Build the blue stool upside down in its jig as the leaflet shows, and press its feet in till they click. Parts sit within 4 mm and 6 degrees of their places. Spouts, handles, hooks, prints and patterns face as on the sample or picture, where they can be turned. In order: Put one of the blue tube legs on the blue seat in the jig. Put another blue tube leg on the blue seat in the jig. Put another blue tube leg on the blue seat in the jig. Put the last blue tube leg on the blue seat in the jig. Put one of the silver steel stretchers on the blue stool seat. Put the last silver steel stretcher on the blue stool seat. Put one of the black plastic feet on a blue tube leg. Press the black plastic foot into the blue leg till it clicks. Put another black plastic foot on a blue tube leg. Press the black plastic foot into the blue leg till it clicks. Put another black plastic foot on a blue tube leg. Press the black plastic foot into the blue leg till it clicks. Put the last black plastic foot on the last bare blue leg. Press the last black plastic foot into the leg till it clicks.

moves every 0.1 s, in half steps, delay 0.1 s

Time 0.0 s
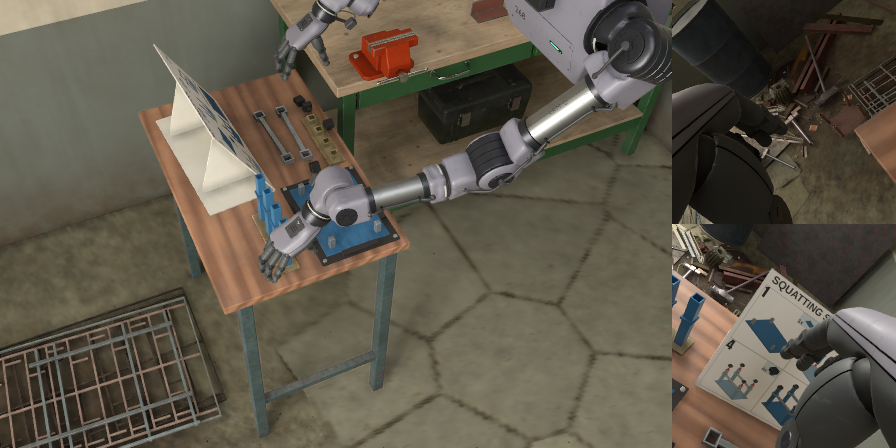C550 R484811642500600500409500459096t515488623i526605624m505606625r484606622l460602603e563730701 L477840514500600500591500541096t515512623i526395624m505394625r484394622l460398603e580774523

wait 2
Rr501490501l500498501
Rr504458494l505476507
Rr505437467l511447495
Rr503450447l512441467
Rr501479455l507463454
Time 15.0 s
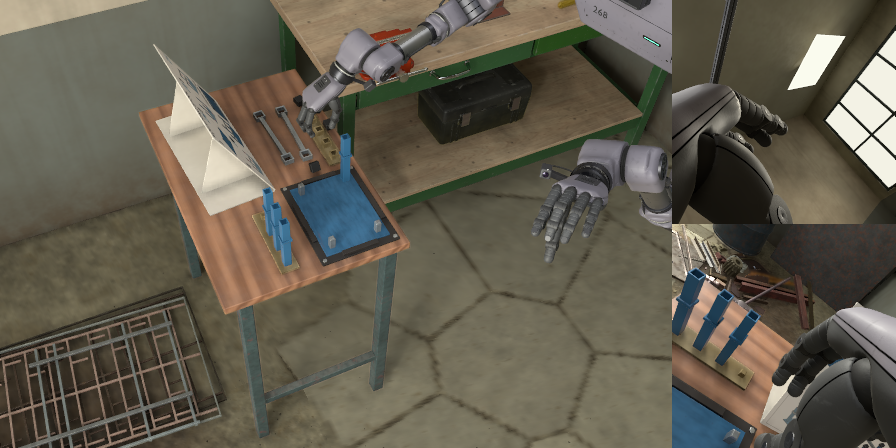C550 R493827604499600499410499457041t515519624i523575626m505574625r489540566l473537559e585776658 L581728434458543420532590531096t515512623i526395624m505394625r484394622l460398603e669783500

hold
R500502502
hold
R500506500e498506500 L500506500e500506500
R500518500e500518500 L500518500e500516500
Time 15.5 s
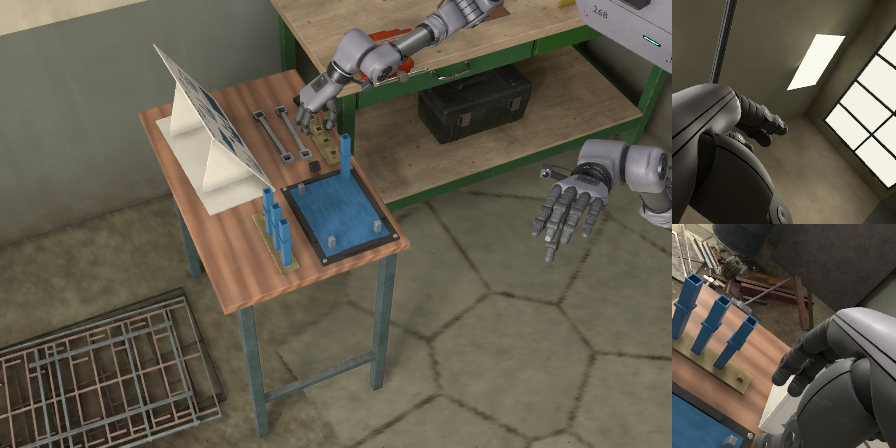C550 R493827604499600499410499457041t515519624i523575626m505574625r489540566l473537559e585776658 L581728434458543420532590531096t515512623i526395624m505394625r484394622l460398603e669783500

R500530500e500530500 L500530500e500530500
R500540500e500540500 L500540500e500540500
R500548500e501546496 L500548500e502544502
R500554500e503548494 L500554500e505546507
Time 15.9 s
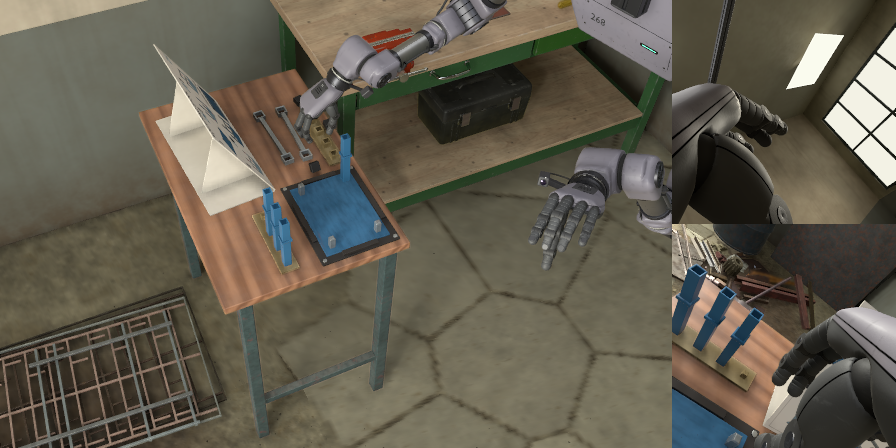C550 R493834604499600499410499457041t515519624i523575626m505574625r489540566l473537559e585784657 L581735434458543420532590531096t515512623i526395624m505394625r484394622l460398603e669791500

R500550500e501546496 L500550500e503546504
R500544500e500544500 L500544500e500544500
R500542500e500542502 L500542500e500544498
R500542500e500542500 L500542500e500542500
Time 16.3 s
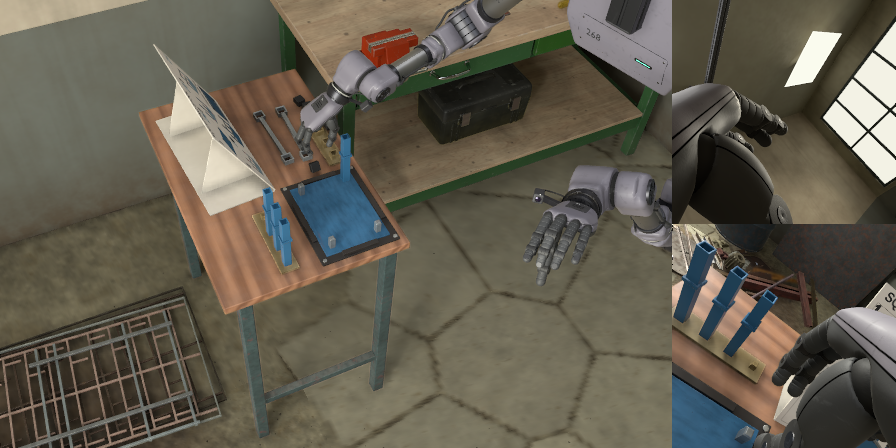C550 R493845604499600499410499457041t515519624i523575626m505574625r489540566l473537559e585794657 L581746434458543420532590531096t515512623i526395624m505394625r484394622l460398603e670801501

R500540500e498540500 L500540500e500540500
R500540500e500540500 L500540500e500540500
R500544500e500542500 L500542500e500542500
R502544500e500542500 L500544500e500542500
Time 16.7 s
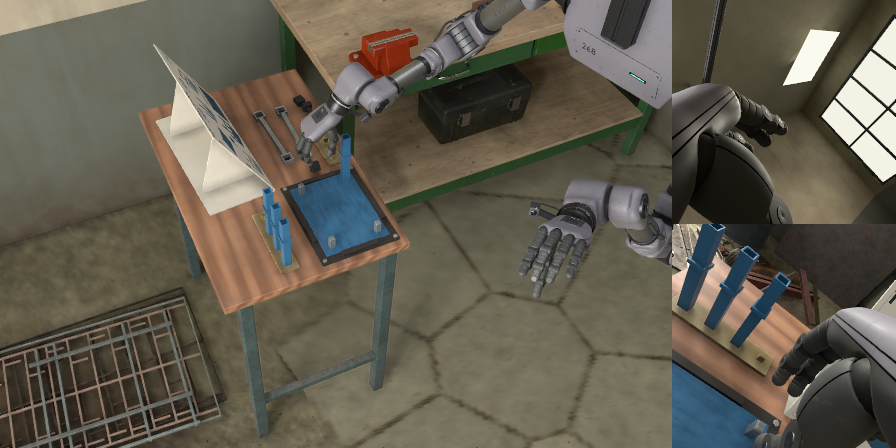C550 R493855604499600499410499457041t515519624i523575626m505574625r489540566l473537559e585803657 L581756434458543420532590531096t515512623i526395624m505394625r484394622l460398603e670809501

R500540500e500540500 L500542500e500542500
R500538500e498540502 L500540500e500540498
R500540500e498542502 L500540500e498542498
R500542500e498542502 L500540500e498542498
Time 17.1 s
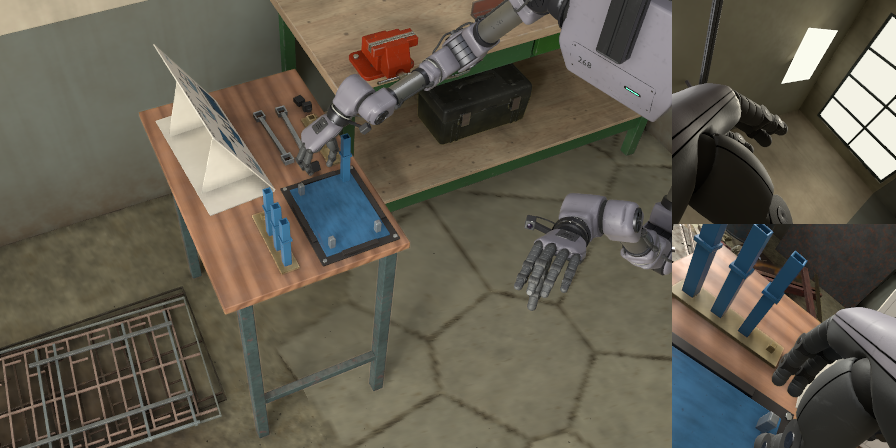C550 R493862604499600499410499457041t515519624i523575626m505574625r489540566l473537559e585811657 L581764434458543420532590531096t515512623i526395624m505394625r484394622l460398603e670818501

R500544500e498544500 L500542500e500544500
R500540500e498542502 L500540500e498542498
R500530500e495538505 L500530500e495538493
R500518500e497524506 L500518500e495524495
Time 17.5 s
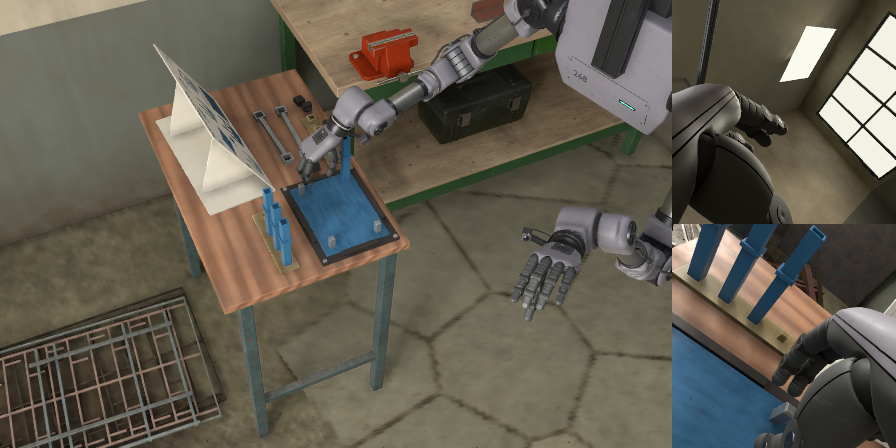C550 R493871604499600499410499457041t515519624i523575626m505574625r489540566l473537559e585820658 L581772434458543420532590531096t515512623i526395624m505394625r484394622l460398603e669827500

R500506500
hold
hold
hold
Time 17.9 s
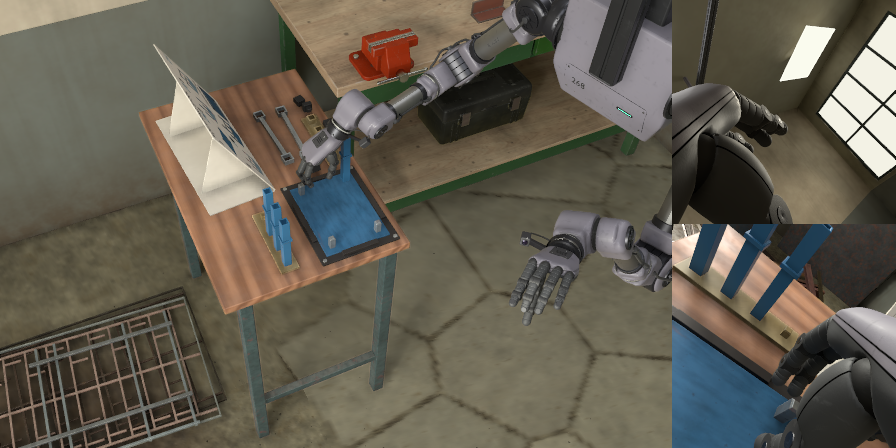C550 R493872604499600499410499457041t515519624i523575626m505574625r489540566l473537559e585821658 L581773434458543420532590531096t515512623i526395624m505394625r484394622l460398603e669828500

hold
R498480498
R497456496
R489438492
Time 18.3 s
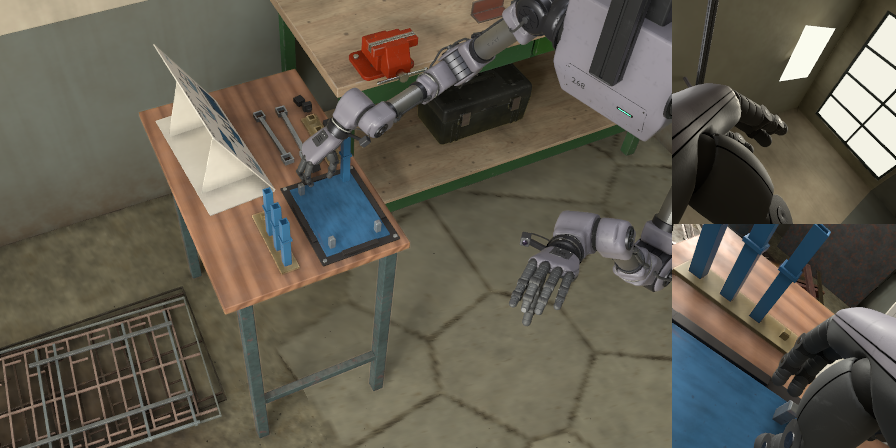C550 R492866603499600499410499457041t515519624i523575626m505574625r489540566l473537559e584820659 L581773434458543420532590531096t515512623i526395624m505394625r484394622l460398603e669828500

R483436488
R475436476
R470442470500500498500
R461450460
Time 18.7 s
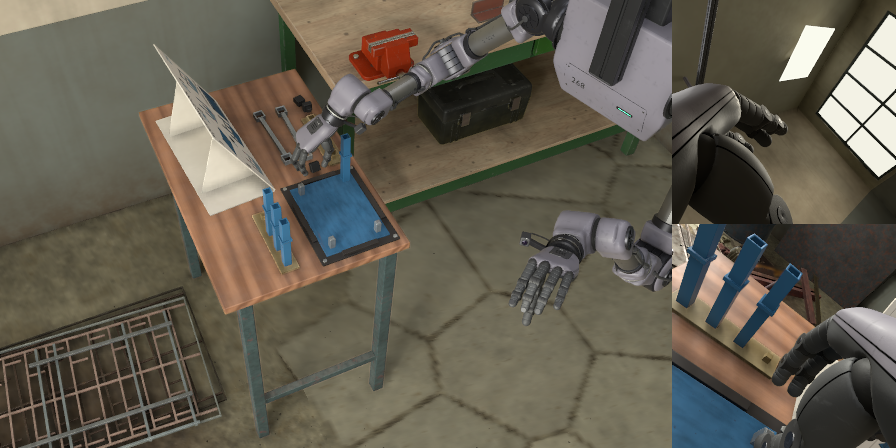C550 R488854599500600499410499457041t515519624i523575626m505574625r489540566l473537559e577817657 L581774434458543420532590531096t515512623i526395624m505394625r484394622l460398603e669828500

R454458455
R447466446502500500500
R438468439
R430470432
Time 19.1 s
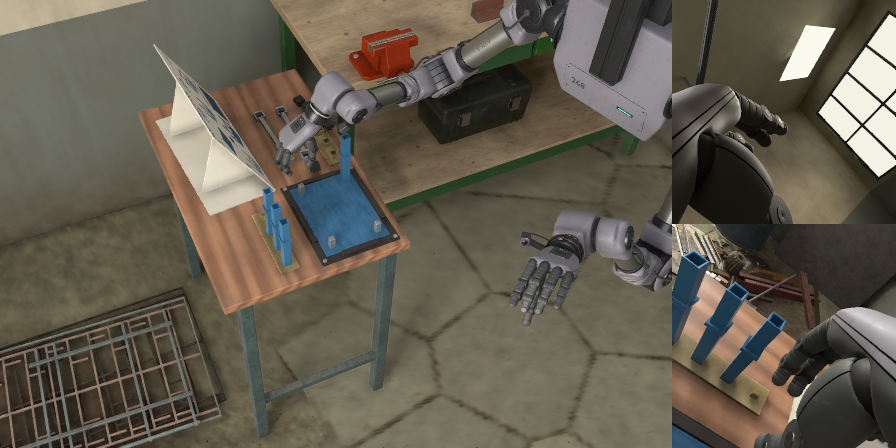C550 R477847588500600500409500457041t515519624i523575626m505574625r489540566l473537559e568819637 L581774434458543420532590531096t515512623i526395624m505394625r484394622l460398603e669828500

R430470432500502500500
R438474437
R450482449
R468502469502500502500
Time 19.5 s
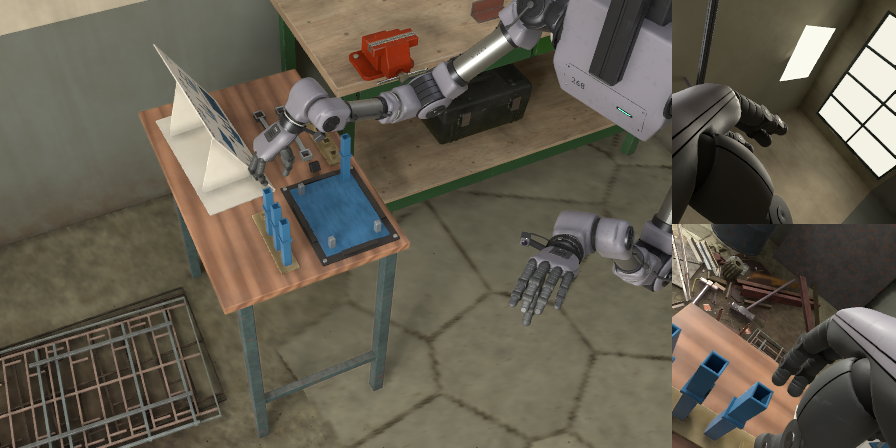C550 R464841575501600499409500458041t515519624i523575626m505574625r489540566l473537559e558813616 L581773434458543420532590531096t515512623i526395624m505394625r484394622l460398603e669828500

R482518483
R493516493
L500500500
R500500502
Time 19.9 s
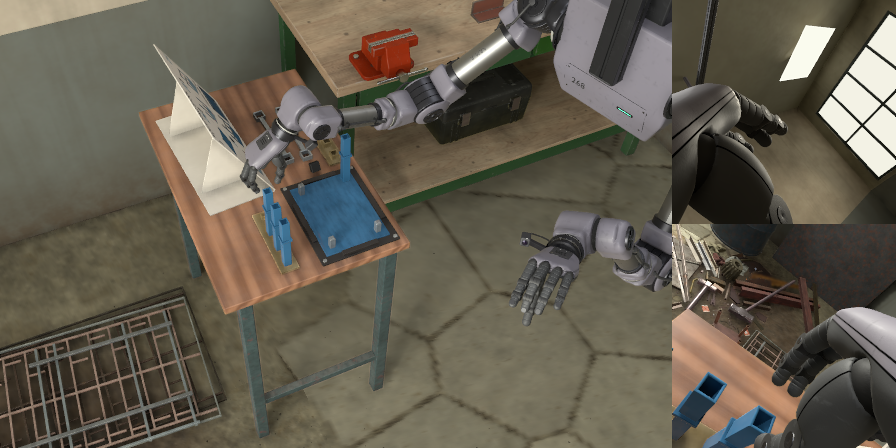C550 R461844573500600500409500458041t515519624i523575626m505574625r489540566l473537559e557812612 L581773434458543420532590531096t515512623i526395624m505394625r484394622l460398603e669828500

hold
hold
R500502500
R500516500t500504500i500496500m500497500
R500542500500502500500t500506500i499494500m500496500
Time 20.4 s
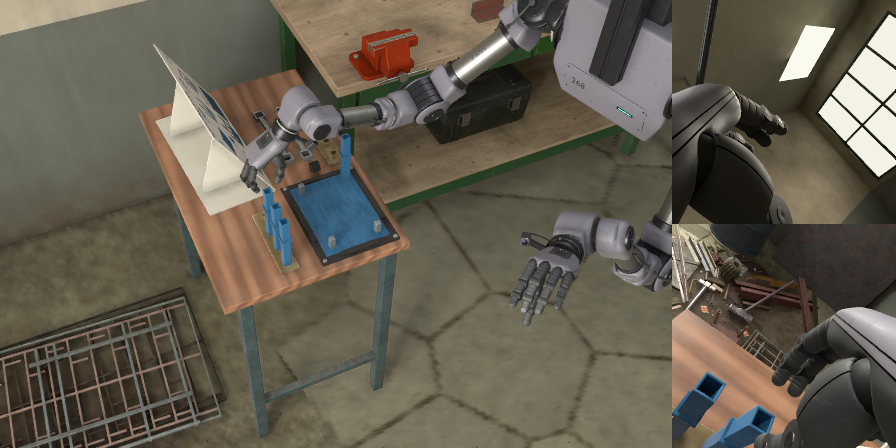C550 R461844573500600500409500458040t515519624i523574626m505574625r489540566l473537559e557812612 L581773434458543420532590531096t515512623i526395624m505394625r484394622l460398603e669828500

R500562500t500506500m500496500
R500568500t500505500i499494500m500496500
R500558500t500505500i499494500m500496500
R500550500t500504500i499494500m500496500
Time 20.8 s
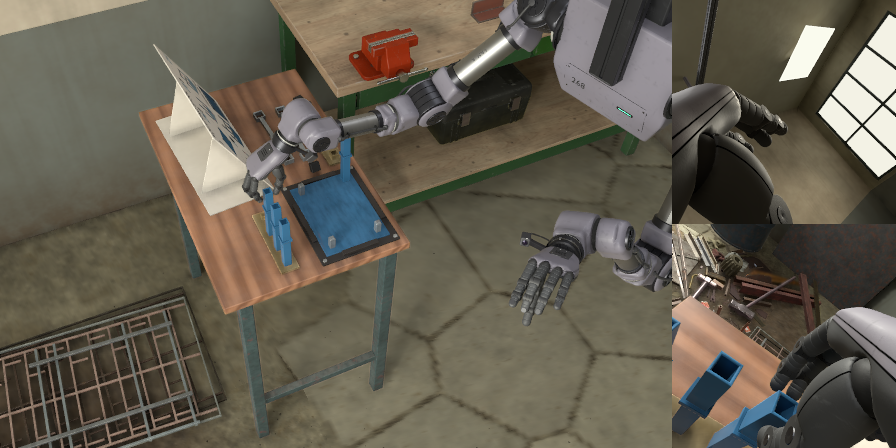C550 R461856573500600500409500459027t515526625i522567626m505569625r489540566l473537559e559814611 L581773434458543420532590531096t515512623i526395624m505394625r484394622l460398603e669828500

R500534500t500505500i499494500m500496501
R500518500t500505500i499494500m500496501
R500508500t500499500i500498500m500495500
R500504500t500499499i500499499m500494499
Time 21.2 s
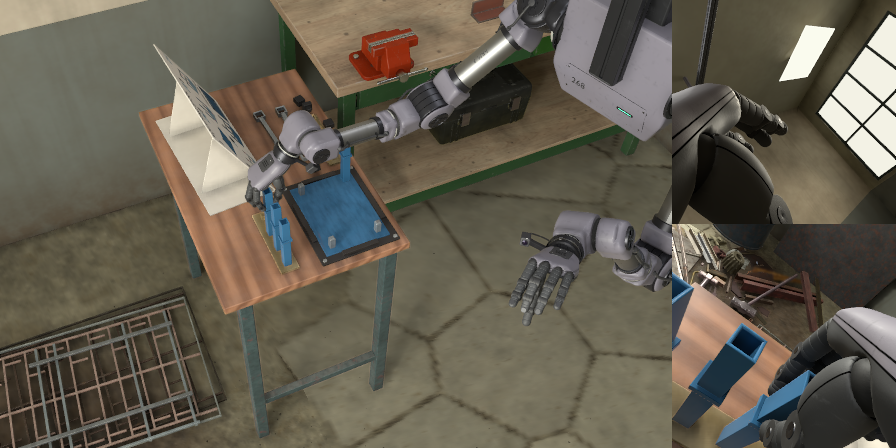C550 R461862573500600500409500459018t515529625i522561626m505564626r489540566l473537559e560814610 L581773434458543420532590531096t515512623i526395624m505394625r484394622l460398603e669828500

Rm500494499
Rt501508498i500495499m500498499
Rt502522494i499489497m500494497r500500498l500500498
Rt503533488i499483494m500488494r500500497
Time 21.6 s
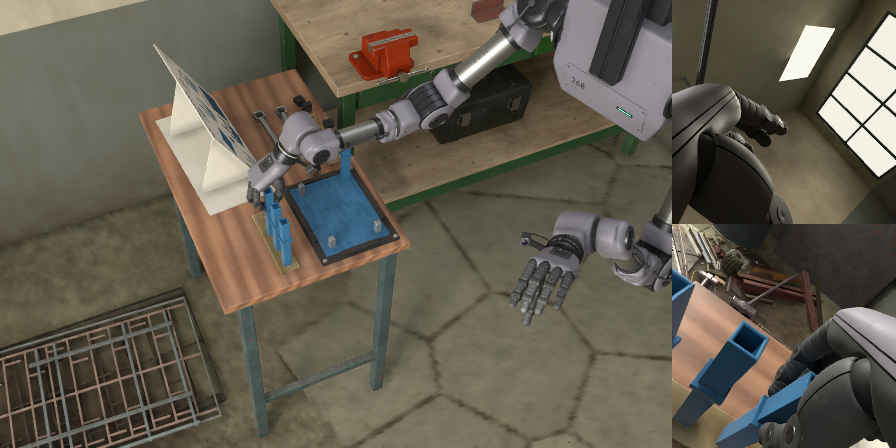C550 R461863573500600500409500459016t515529624i522560626m505560625r489540566l473537559e560814610 L581774434458543420532590531096t515512623i526395624m505394625r484394622l460398603e669828500

Rt504534485i498481492m500485492r500500497l500500497
R500490500t505533486r500500497
R500470500r500500497l500500498
R501452504r500500497l500500498
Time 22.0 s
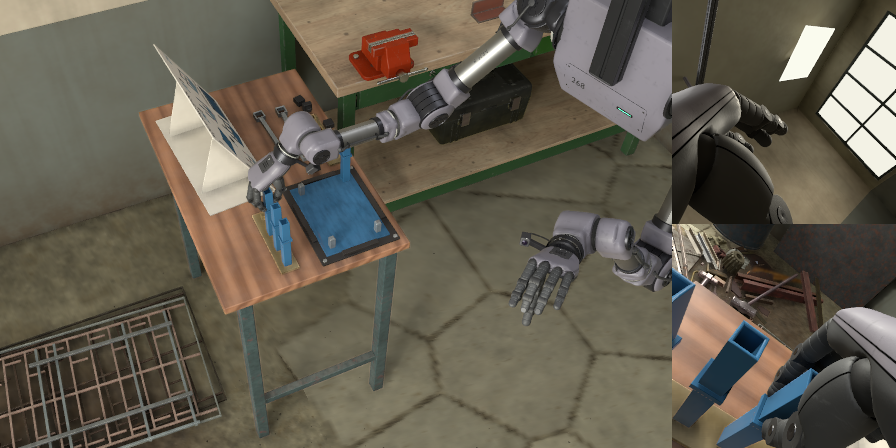C550 R461862573500600500409500459014t514531624i522560626m505560625r489540562l473537556e560814611 L581774434458543420532590531096t515512623i526395624m505394625r484394622l460398603e669828500

R505444511r500500497l500500498
R511452524
R521466539r500501497l500501498
R530480559
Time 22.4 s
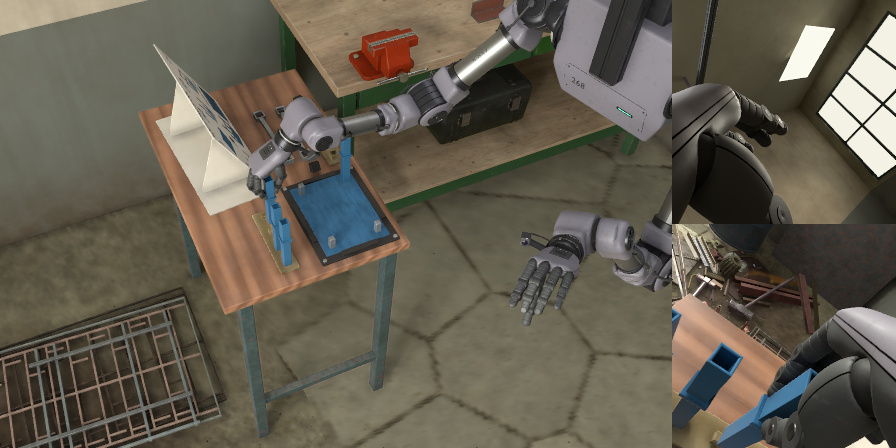C550 R464851578499600500409500459014t514531624i522560626m505560625r488541558l473538553e561816618 L581773434458543420532590531096t515512623i526395624m505394625r484394622l460398603e669828500

R540486576
R545490587r500501499l500501499
R548490591
R547490585
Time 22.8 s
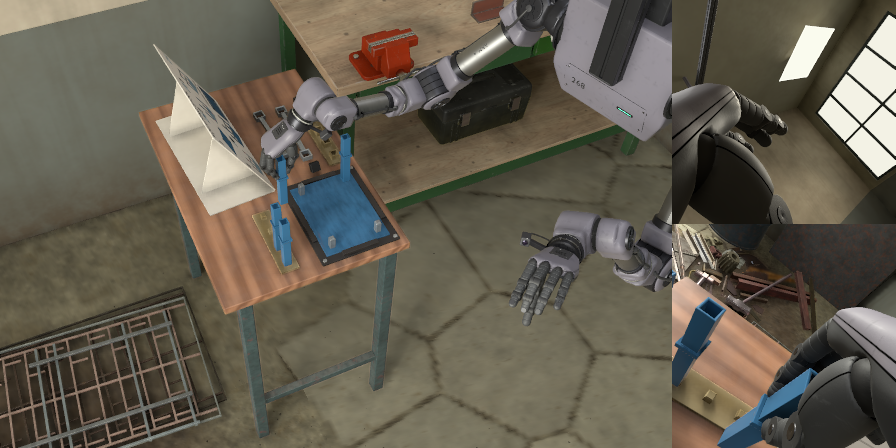C550 R472849593499600500409499459014t514531624i522560626m505560625r488542556l473539552e566817642 L581773434458543420532589531096t515512623i526395624m505394625r484394622l460398603e669828500

R539490572i498480492r500501499l500501499
R528498550
R516512530
R508516515
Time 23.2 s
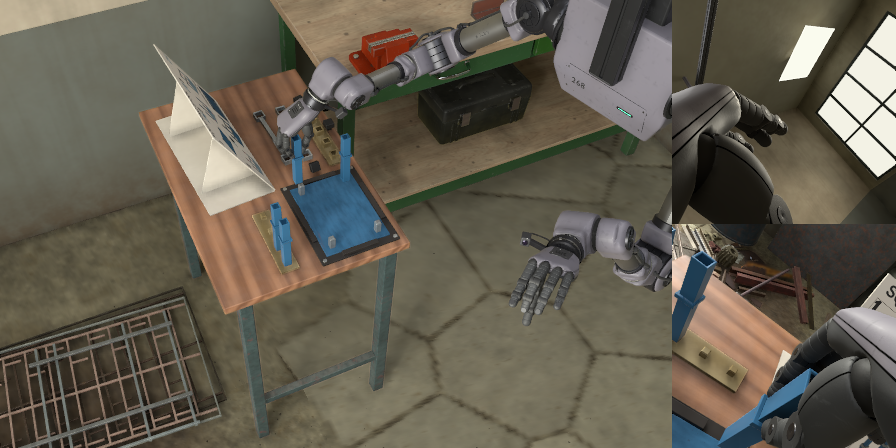C550 R479848606499600500409500459014t514531624i522559626m505560625r488543555l472540551e570810661 L581774434458543420532589531096t515512623i526395624m505394625r484394622l460398603e669828500

hold
R500500502
hold
hold
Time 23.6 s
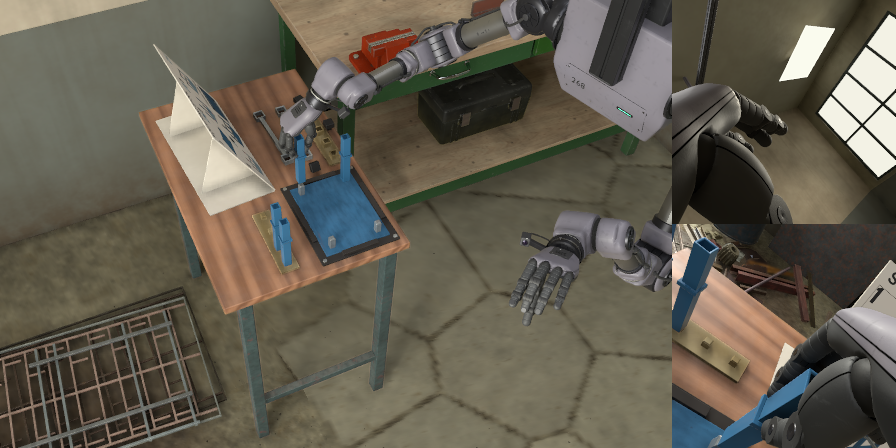C550 R480850607500600500409500459014t514531624i522559626m505560625r488543555l472540551e571810662 L581773434458543420532590531096t515512623i526395624m505394625r484394622l460398603e669828500

R502510500498502500500
R502522500498502502500
R502524500498502502500
R502522500
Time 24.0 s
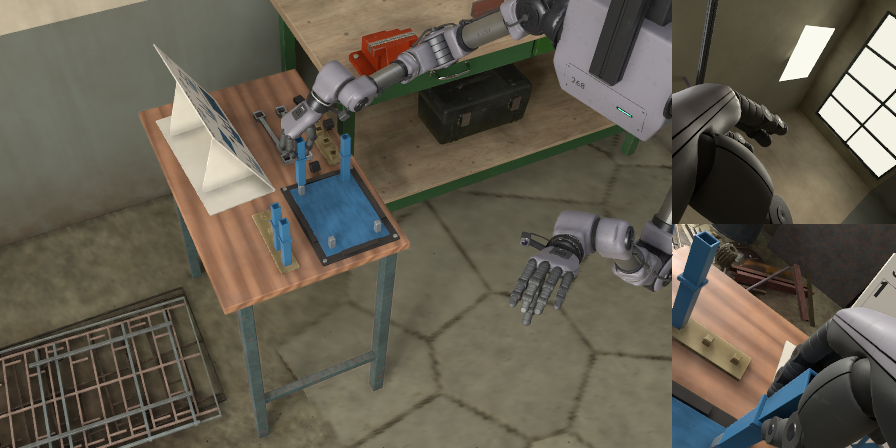C550 R481853607499600499408499460014t514531624i522559626m505560625r488543555l472540551e572811661 L581774434458543420532590531096t515512623i526395624m505394625r484394622l460398603e669828500

R504536503500500498500
R507556505501500496500
R509566505
R514566504501502496500
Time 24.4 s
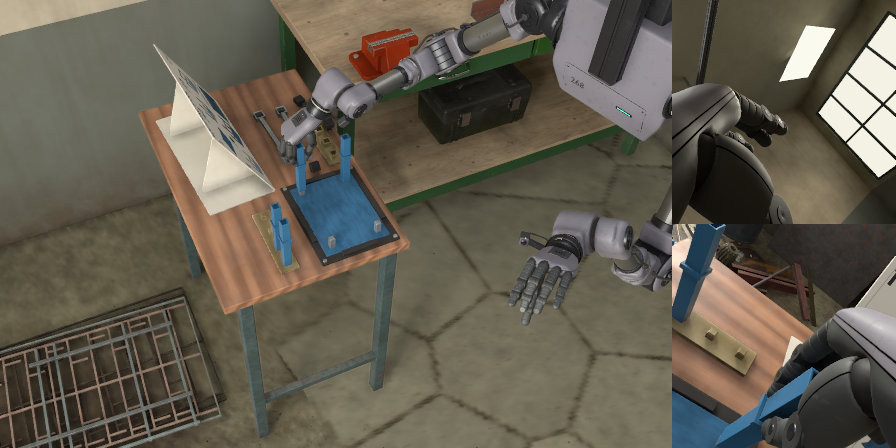C550 R480860608500600498408499460014t514531624i522559626m505560625r488543555l472540551e574814659 L581773434458543420532590531096t515512623i526395624m505394625r484394622l460398603e669828500

R514556504t506533486i498480491m500486494
R513548506503502496500t505533485i499482492m500486493
R517548508
hold
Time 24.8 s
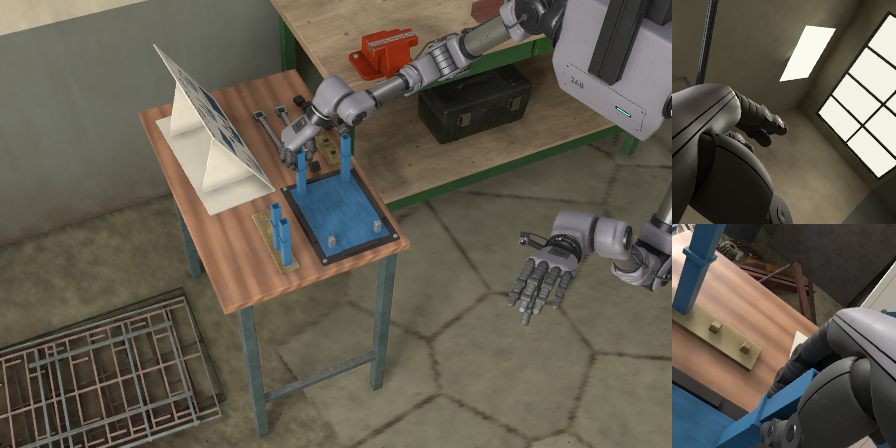C550 R480863607499600498408498460014t514529624i521557624m505558623r488543555l472540551e575816657 L581773434458543420532590531096t515512623i526395624m505394625r484394622l460398603e669828500

R519546509
hold
R517544508t503527491i499488496m500491497
R509526505501500496500t501510498i500496499m500497499
R504510503500500498500t500499500i500501500m500501500
R500504500
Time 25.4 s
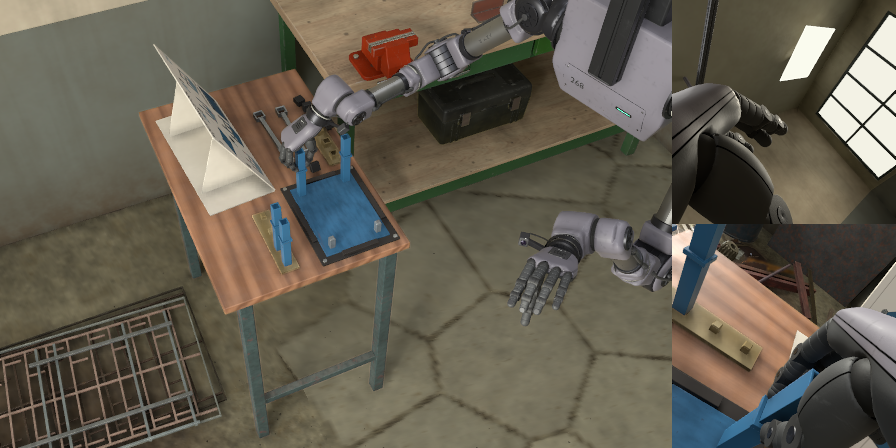C550 R480863607499600498408499460016t514527624i521558624m505558623r488543555l472540551e575816657 L581774434458543420532590531096t515512623i526395624m505394625r484394622l460398603e669828500

R500500500500500500500i500501500m500501500
Rt500500499i500501500m500501500
R500500502t500498500i500503500m500503500
Rt501495500i501509500m500508501r500499503l500499502
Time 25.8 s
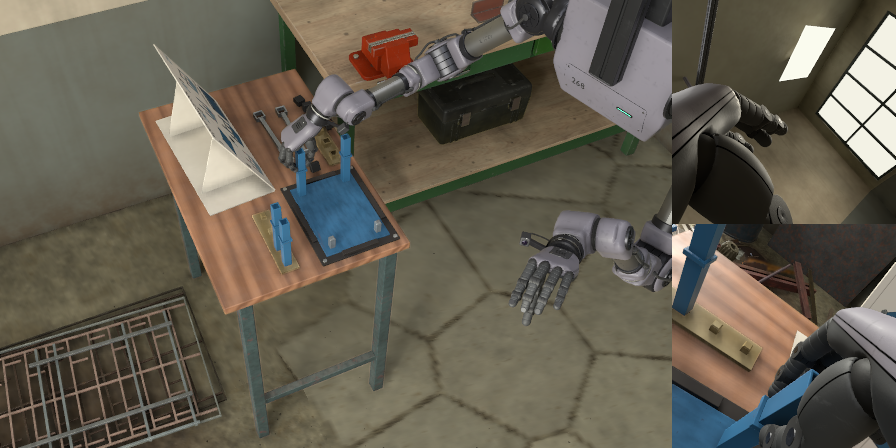C550 R480863607499600498408499460020t514526624i522560624m505560623r488543555l472540551e575816657 L581773434458543420532590531096t515512623i526395624m505394625r484394622l460398603e669828500

Rt501492500i501512501m500512502r500499505l501498505
Rt501495500r500499505l501498506
Rt500499500r500499506l500499505
R500496500i500502500r500499505l500500504
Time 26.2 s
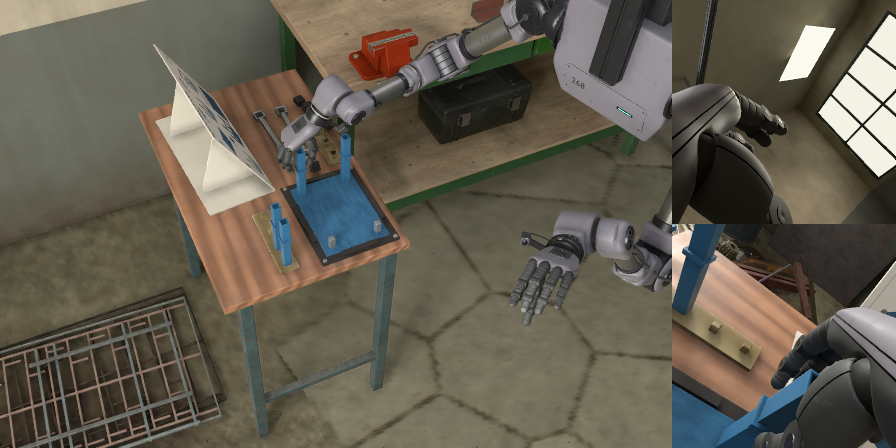C550 R480863607499600498408499460038t515519624i523572625m505572625r488541561l473538557e574816657 L581773434458543420532590531096t515512623i526395624m505394625r484394622l460398603e669828500

R500478500t500499500i500503500m500503500r500499504
R500460498t500499500
R497444492
R496440485r500500501
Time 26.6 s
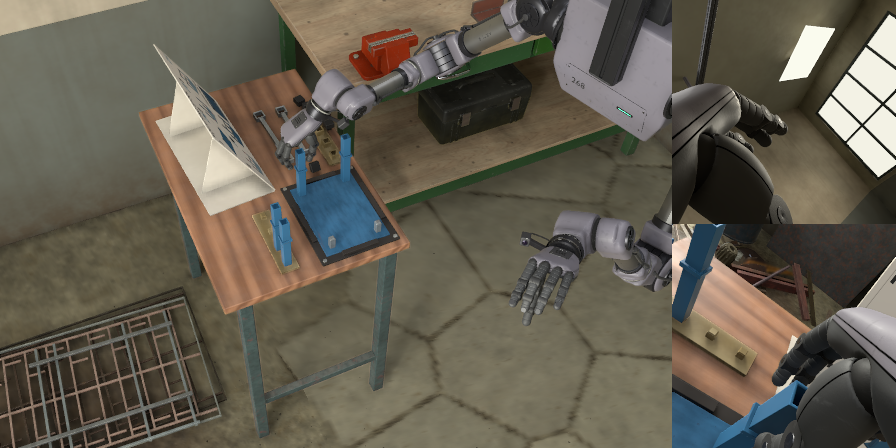C550 R480856607499600498408499460041t515519624i523575625m505575625r489540565l473538559e573813659 L581773434458543420532590531096t515512623i526395624m505394625r484394622l460398603e669828500

R493442475
R490450468
R487458458502498500500
R486468452
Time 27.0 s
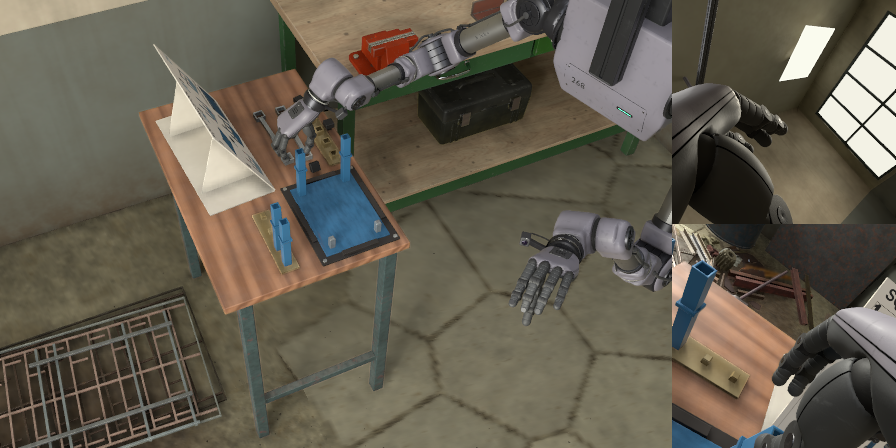C550 R477844599499600499409499459041t515519624i523575625m505575625r489540566l473538559e568813654 L581774434458543420532590531096t515512623i526395624m505394625r484394622l460398603e669828500

R486478442
R481486433
R477492418
R474494408502498498500
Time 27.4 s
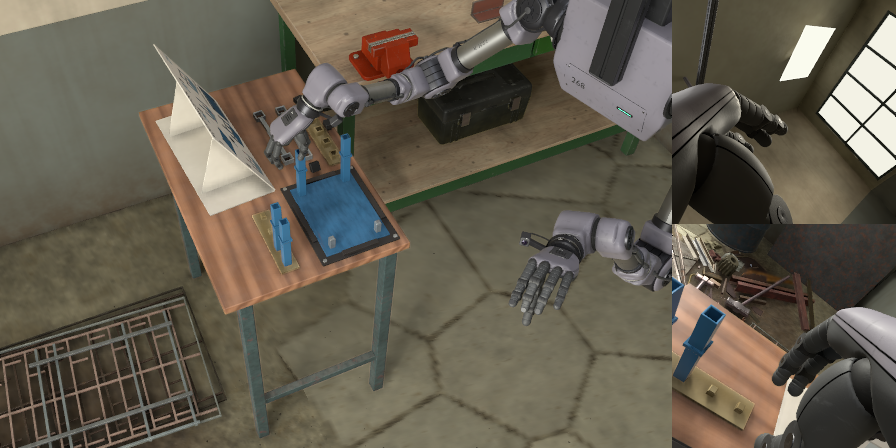C550 R474841586499600499409499459041t515519624i523575625m505575625r489540566l473538559e565817634 L581774434458543420532590531096t515512623i526395624m505394625r484394622l460398603e669828500

R475496402
R475496404
R479500418
R482504437
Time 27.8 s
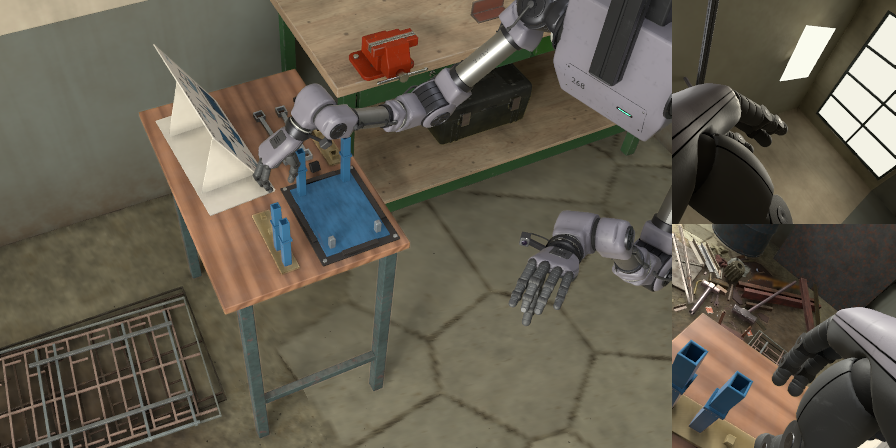C550 R469840567501600500409501459041t515519624i523575625m505575625r489540566l473538559e561815610 L581773434458543420532590531096t515512623i526395624m505394625r484394622l460398603e669828500

R487516458500498502500
R495522479
R499518494
hold
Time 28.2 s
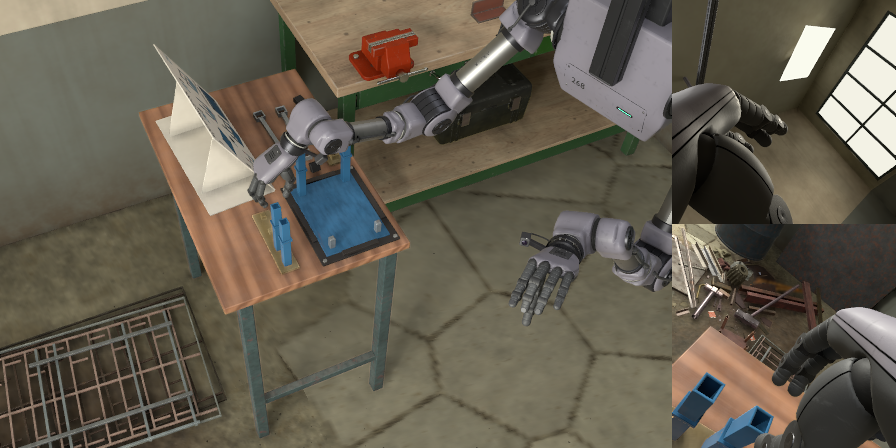C550 R467844561500600500409500458041t515519624i523575625m505575625r489540566l473538559e561814604 L581774434458543420532590531096t515512623i526395624m505394625r484394622l460398603e669828500

hold
hold
R500528502500502500500t500502500i500498500m500499500
R498556502t500505500i500495500m500496500
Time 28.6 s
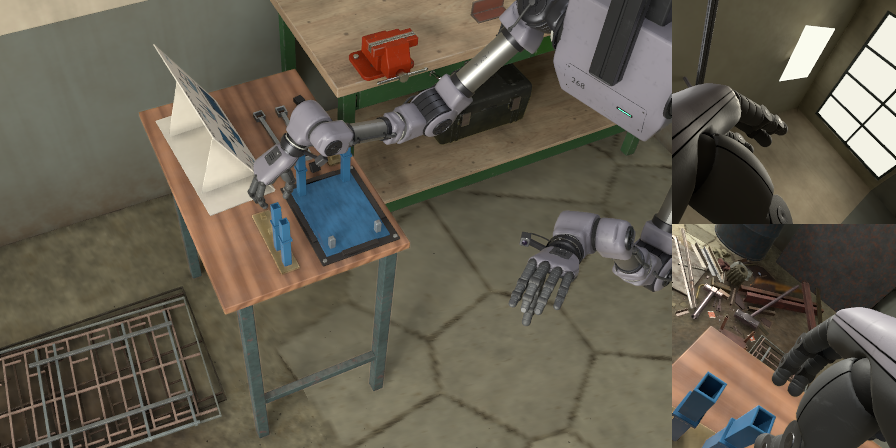C550 R467845561500600500409500458040t515519624i523574625m505575625r489540566l473538559e561814604 L581773434458543420532590531096t515512623i526395624m505394625r484394622l460398603e669828500

R500570500
R500562500t500504500i500495500m500496500
R500556500t500503500i500495500m500496500
R500544502t500503500i500495500m500496500
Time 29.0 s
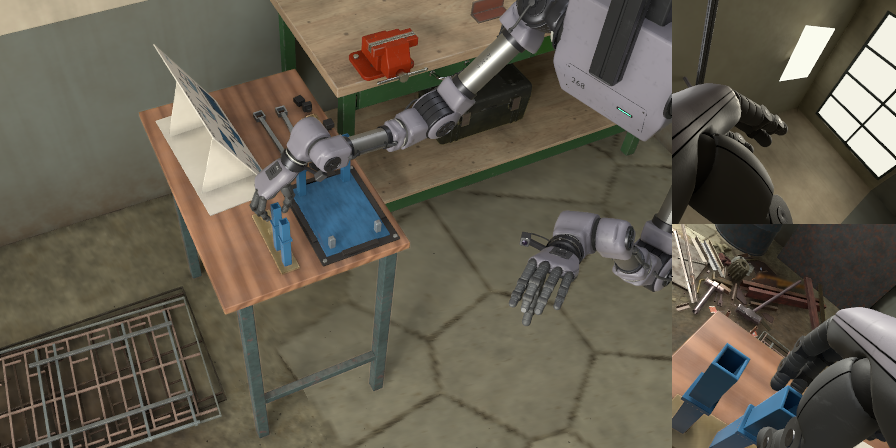C550 R467859561500600500409500458029t515524624i522568625m505569625r489540566l473538559e563816603 L581773434458543420532590531096t515512623i526395624m505394625r484394622l460398603e669828500

R500528500t500503500i500495500m500496500
R500514500t500504500i500495500m500496500
Rt500504500i499495500m500496500
Rt500504500i499495500m500496500
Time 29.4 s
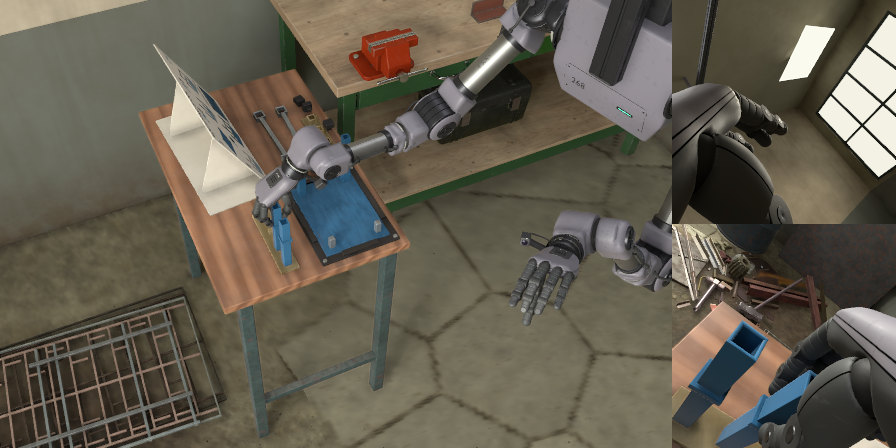C550 R467863561500600500409500459019t515528624i522561626m505564625r489540566l473538559e563816603 L581773434458543420532590531096t515512623i526395624m505394625r484394622l460398603e669828500

Rt500499500m500496500
Ri500500499m500496500
Rm500496500
Rm500496500
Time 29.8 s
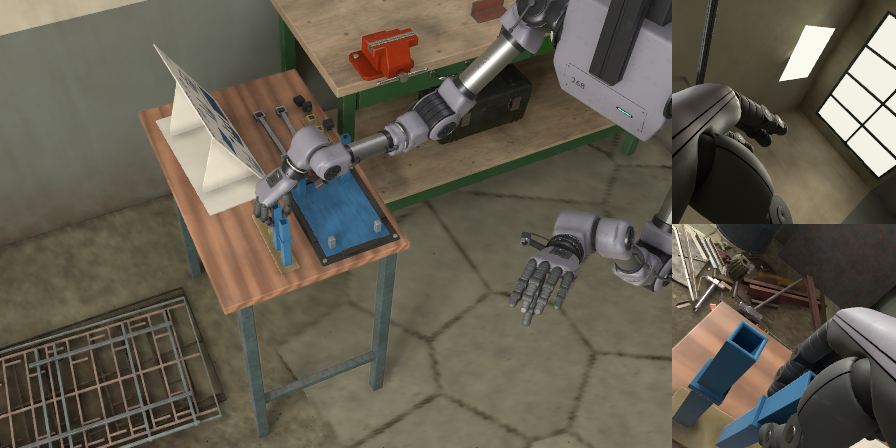C550 R467863561500600500409500459019t515526624i522561625m505560625r489540566l473538559e563816603 L581773434458543420532590531096t515512623i526395624m505394625r484394622l460398603e669828500

R500496500t501513497i499493498m500496498r500500499l500500499
R500480500t502526492i499487496m500491495r500500497l500500497
R502462500t504535486i499483494m500487492
R508446503t504533487r500500497l500500498
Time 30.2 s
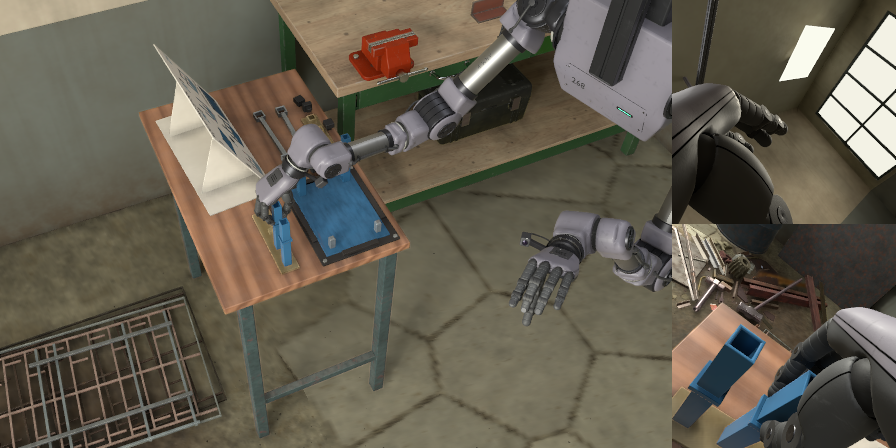C550 R467859561500600500409500459014t514530624i522559625m505559625r489540564l473538557e563816603 L581774434458543420532590531096t515512623i526395624m505394625r484394622l460398603e669828500

R522444505t504532486i499482493m500485492r500500497l500500498
R545460510l500500498
R569478515r500500497l500500498
R588490520
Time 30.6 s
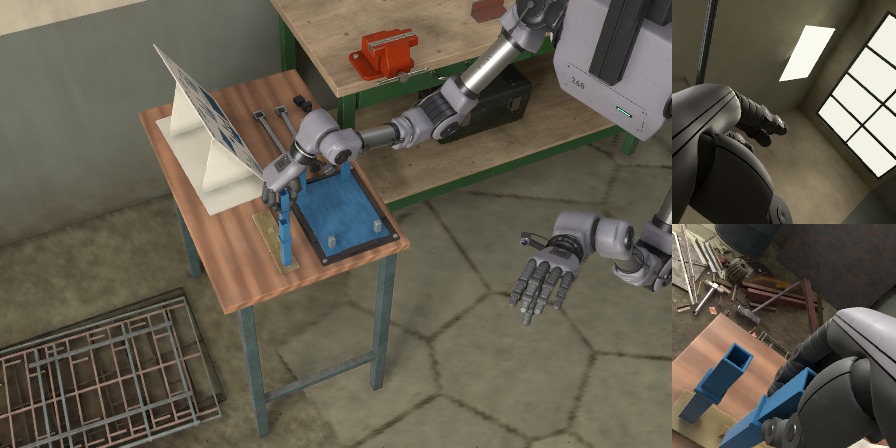C550 R476850563499600500409499459014t514530624i522559625m505559625r489540560l473538555e569821609 L581773434458543420532590531096t515512623i526395624m505394625r484394622l460398603e669828500

R600492521r500501497l500501498
R604494522
R604494522
R604494522r500501498l500501498
